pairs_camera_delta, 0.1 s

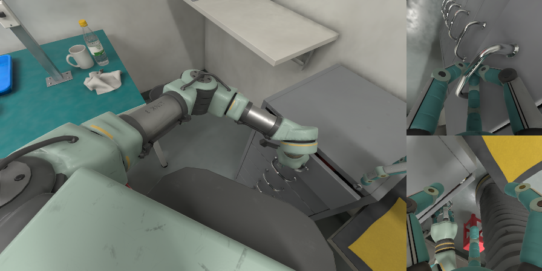R 431 109 397, 0 56 83, -62 65 -44, 100, tips 0 -58 147, 50 29 147, -50 29 147. L 312 91 645, 33 35 88, -6 -92 39, 0, tips 0 6 146, 7 -4 146, -5 -3 145. Base. Camera 1342, 0 -56 -83

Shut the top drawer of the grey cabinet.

R: position x=+0 y=+0 z=-1 rotation rx=-0.1 ry=+0.1 rz=+0.0 grip=+1 thumb thumb_x=+0 thumb_y=+0 thumb_z=+0 index index_x=+0 index_y=+1 index_z=+0 middle middle_x=+0 middle_y=+0 middle_z=+0 | L: position x=+15 y=-9 z=+4 rotation rx=+0.1 ry=+0.1 rz=-0.1 thumb thumb_x=+0 thumb_y=+0 thumb_z=-1 index index_x=-1 index_y=+2 index_z=-1 middle middle_x=+0 middle_y=-1 middle_z=+0 | base forward=+0 left=+0 turn_left=+0.0
